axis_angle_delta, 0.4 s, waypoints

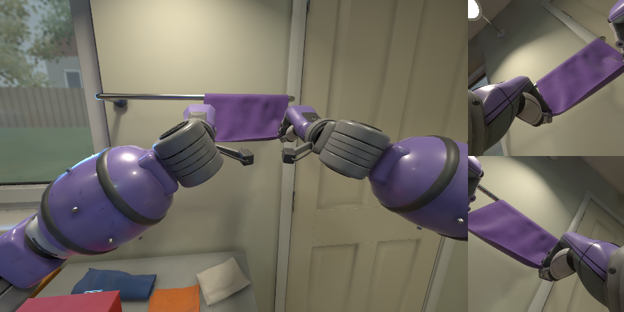R 626 -191 1349, 88 0 -47, 47 0 88, 0, tips 15 37 126, 23 49 125, 4 49 127, -13 47 122. L 623 11 1349, 88 1 -47, -47 0 -88, 0, tips 13 -37 125, 18 -51 126, 4 -47 126, -13 -47 121. Base. Head -6 12. Camera 170 -10 1392, 97 -10 -21, -11 -99 0

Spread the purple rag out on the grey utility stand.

right position: -0.3 0.0 0.2; rotation: 0.00 1.00 0.05 7.1; thumb: 0.2 2.5 -1.0; index: -0.3 -1.0 -0.4; middle: 0.1 -0.9 -0.5; ring: 0.0 0.0 0.0
left position: -0.3 0.1 0.2; rotation: -0.01 1.00 -0.01 7.1; thumb: 0.5 -2.3 -0.9; index: 0.1 1.4 -0.5; middle: 0.1 0.6 -0.4
base: 0.0 0.0 0.0
